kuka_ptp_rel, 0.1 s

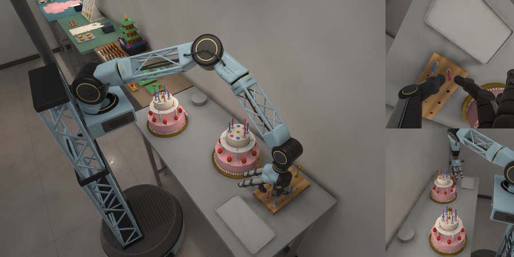R joints 28 74 -42 74 -129 -57 -26, 548 -611 96, -5 7 -100, -58 81 9, 19, tips 0 -22 175, 30 124 157, 0 20 178, -30 122 159. Torso joints 766. Camera 21 -992 1075, 32 65 -69, 86 -50 -8

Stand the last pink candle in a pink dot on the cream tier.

PTP_REL {A1 0.11, A2 0.26, A3 0.05, A4 -0.26, A5 0.06, A6 0.03, A7 0.03}
